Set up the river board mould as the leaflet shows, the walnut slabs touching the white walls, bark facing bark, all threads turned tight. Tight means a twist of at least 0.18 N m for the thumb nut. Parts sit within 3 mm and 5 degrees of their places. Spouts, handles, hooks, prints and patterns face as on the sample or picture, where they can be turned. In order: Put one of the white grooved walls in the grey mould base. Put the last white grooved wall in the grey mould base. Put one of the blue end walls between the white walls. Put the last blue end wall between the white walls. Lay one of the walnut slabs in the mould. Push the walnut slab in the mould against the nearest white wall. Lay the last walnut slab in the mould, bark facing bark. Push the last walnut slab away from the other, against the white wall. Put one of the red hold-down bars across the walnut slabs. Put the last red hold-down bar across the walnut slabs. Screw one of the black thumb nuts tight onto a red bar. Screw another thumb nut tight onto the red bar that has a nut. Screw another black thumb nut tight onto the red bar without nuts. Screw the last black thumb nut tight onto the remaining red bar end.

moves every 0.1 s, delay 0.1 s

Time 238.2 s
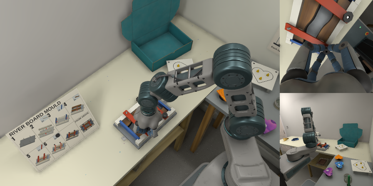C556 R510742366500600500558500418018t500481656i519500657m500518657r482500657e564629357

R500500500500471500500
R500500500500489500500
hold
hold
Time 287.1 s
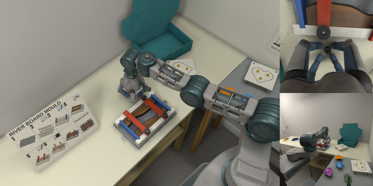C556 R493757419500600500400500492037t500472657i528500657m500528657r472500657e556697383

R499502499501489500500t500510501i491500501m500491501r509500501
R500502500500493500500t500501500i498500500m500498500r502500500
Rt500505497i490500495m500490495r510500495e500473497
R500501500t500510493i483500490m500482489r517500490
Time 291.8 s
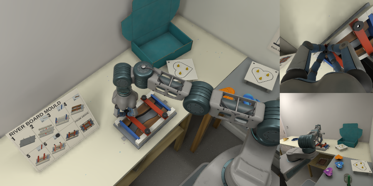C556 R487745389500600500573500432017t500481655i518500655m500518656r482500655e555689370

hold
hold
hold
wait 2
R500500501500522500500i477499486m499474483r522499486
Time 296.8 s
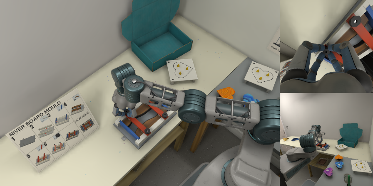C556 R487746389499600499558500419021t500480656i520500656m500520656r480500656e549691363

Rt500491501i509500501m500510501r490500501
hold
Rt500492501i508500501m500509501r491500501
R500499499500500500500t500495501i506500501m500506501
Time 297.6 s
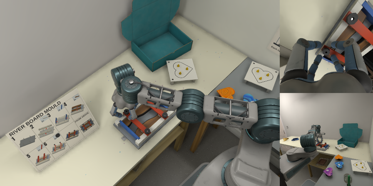C556 R487746390500600500555500416049t500466657i533500657m500534657r466500657e547690362

R500499500500477500500e497500500
R500500500500454500500
R500500500500445500500
R501500500500445501500
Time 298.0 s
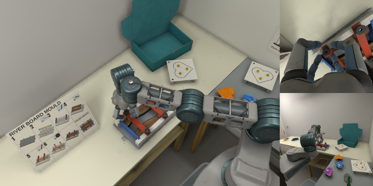C556 R487746389500600500585499447049t500466657i534500657m500534657r466500657e547689362

R500499500500445501500
R500500500500445501500
R500499500500445500500
R500499500500445500500
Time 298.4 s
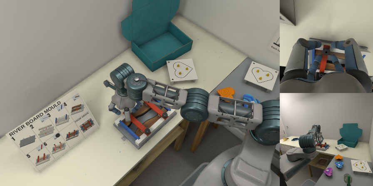C556 R487746389500600500597500526049t500466657i534500657m500534657r466500657e552689363

R500499500499445501500
R501500500499448501500
R501500501500458500500
R500500500500469500500
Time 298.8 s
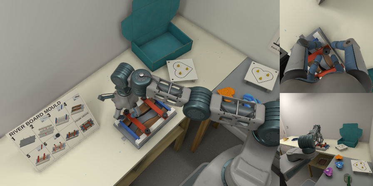C556 R487746389500600500550500587049t500466657i534500657m500534657r466500657e554691365

R499499501500475500500
R500499501500476500500
R500500500500468500500
R500500499500455500500
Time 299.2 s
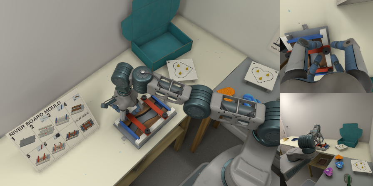C556 R487745390500600500511500599049t500466657i534500657m500534657r466500657e555690367

R500500500499448500500
R500500500499446500500
R500500500500445500500
R500500500500445500500
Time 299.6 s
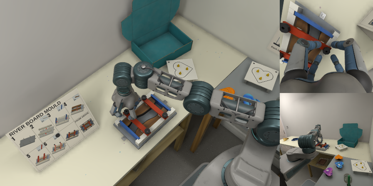C556 R487745390500600500447500585049t500466657i534500657m500534657r466500657e555689370

R500500500499445500500
R500500500499445500500e502495496
R500500500500445500500
R501499499500444500500
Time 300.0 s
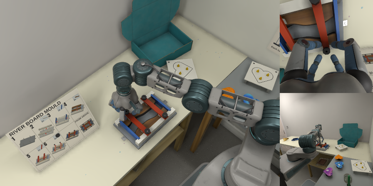C556 R487746389500600499401500510049t500466657i534500657m500534657r466500657e555689372

R500500501500445500500e501499496
R499500500500445500500
R501498498500444501500
R500501501500445500500e502501496
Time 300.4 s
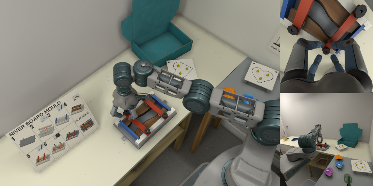C556 R487745389500600500426500433049t500466657i534500657m500534657r466500657e555688371

R500501501500446500500
R501498498501444500500e502499489
R500499501500445501500
R500499499500443501500
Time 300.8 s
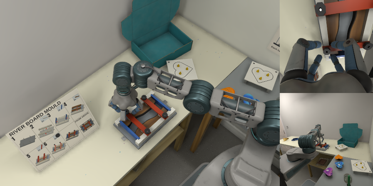C556 R487745389500600499496499400049t500466657i534500657m500534657r466500657e555688370

R500500500501444501500e501504494
R500501500501445500500t500501500m500499500
R501498498501453500500t500512500i489500500m500488500r511500500
R500500501500468500500
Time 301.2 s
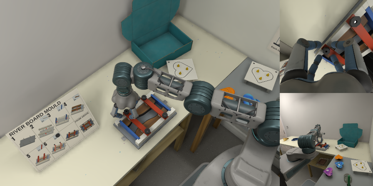C556 R487745389500600500564500423049t500466657i534500657m500534657r466500657e556687369

R500501500500478500500t500512500i489500500m500488500r511500500
R500499499500481500500t500505500i495500500m500495500r510500500
R500500500500481500500t500505500i496500500m500495500r504500500
R500500500500482500500t500500499i496500500m500496500r504500500e501497495
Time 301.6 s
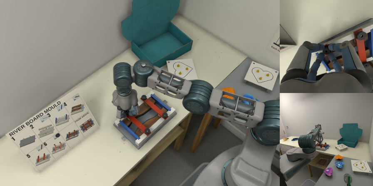C556 R487745389500600500591500458024t500479658i522500657m500522658r479500657e555689371

R500500500500489500500t500507497i490500496m500489495r509500496
R501500500500496500500t500514493i480500490m500478488r520500489
Rt500518491i476500486m500475485r524500486
Rt500513493i482500489m500480488r519500489
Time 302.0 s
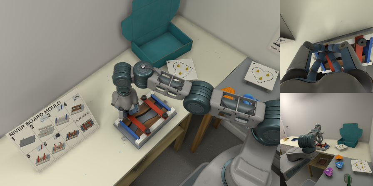C556 R487745389500600500596500471019t500481657i519500657m500519657r481500657e555688370

R500500500500504500500i482500490m500481489r518500490
R500499500500522500500
R500499500500542500500
R500499500500552500500t500513493i481500489m500479488r519500489
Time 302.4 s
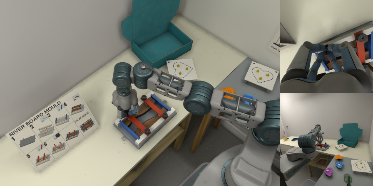C556 R487745389500600500591500459019t500481657i519500656m500519657r481500656e555688370

R500499500500554500500t500515492i478500487m500476486r522500487
R500499500500554500500t500517491i476500485m500474484r525500485
R500499500500554500500t500518491i474500484m500472483r526500484
R500499500500553499500
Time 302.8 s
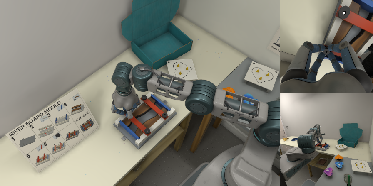C556 R487745389500600499526499403018t500482656i519500656m500519657r481500656e556683367

R500499500500553499500
R500499500500554500500
R500499500500554500500
R500499500500553500500
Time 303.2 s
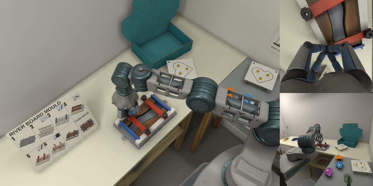C556 R487745389500600500449499414018t500482656i519500656m500519657r481500656e556679367

R500499500500553500500e499496500
R500499500500554500500
R500499500500554499500e498500500
R500499500500554500500
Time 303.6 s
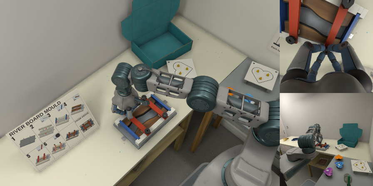C556 R487745389500600500403500476018t500482656i519500656m500519657r482500656e556677367

R500499500500554500500
R500499500499554500500
R500499500499553500500
R500499500500553500500e500500500
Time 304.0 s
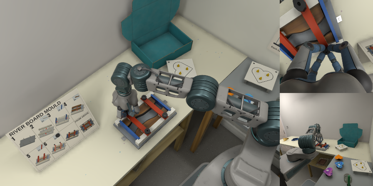C556 R487745389500600500415500553018t500482657i519500656m500519657r482500656e556676367

R500499500500554500500
R500499500500554500500e500501500
R500499500500554500500
R500499500500554500500
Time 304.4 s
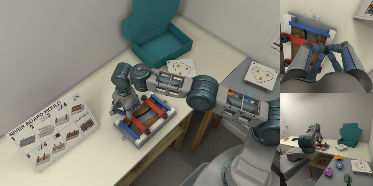C556 R487745389500600500468500595018t500482657i519500656m500519657r482500656e556676367

R500499500500554500500e501499500
R500499500500554500500
R500499500500554500500
R500499500500553500500e500500500
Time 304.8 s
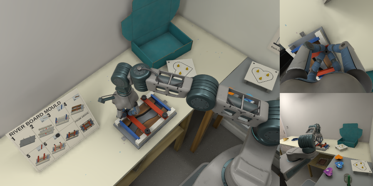C556 R487745389500600500555500584018t500482657i519500656m500519657r481500656e556675367

R500499500500553500500
R500499500500554500500
R500499500500551500500e501498500
R500499500500535500500
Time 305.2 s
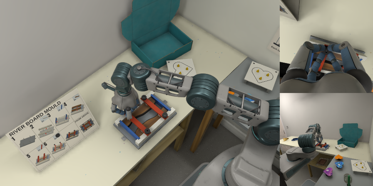C556 R487745389500600499598500520018t500482657i519500656m500519657r482500656e555675367

R500499500500518500500
R500499500500509500500
R500499500500507500500t500512494i482500490m500479488r519500489
R500499500500507500500t500511495i483500491m500480489r518500490
